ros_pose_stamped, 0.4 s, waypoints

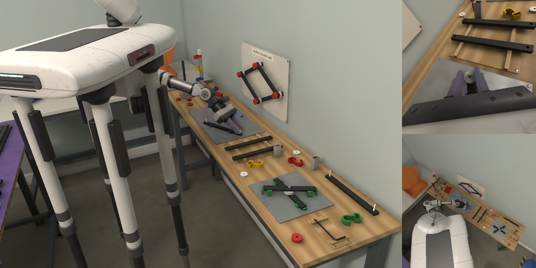R 498 -320 33, -23 -74 -64, -96 30 0, 26. Base. Camera -767 -731 723, 80 38 -47, 39 -92 -9
pose: {position: {x: 0.4981, y: -0.3197, z: 0.0333}, orientation: {x: 0.537, y: -0.728, z: 0.252, w: 0.343}}
gripper: {position: 0.0256}
base: {forward: 0.0000, left: 0.0000, turn_left: 0.000}

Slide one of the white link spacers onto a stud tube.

pose: {position: {x: 0.4980, y: -0.3197, z: 0.0313}, orientation: {x: 0.537, y: -0.730, z: 0.252, w: 0.340}}
gripper: {position: 0.0695}
base: {forward: -0.0001, left: 0.0000, turn_left: 0.000}
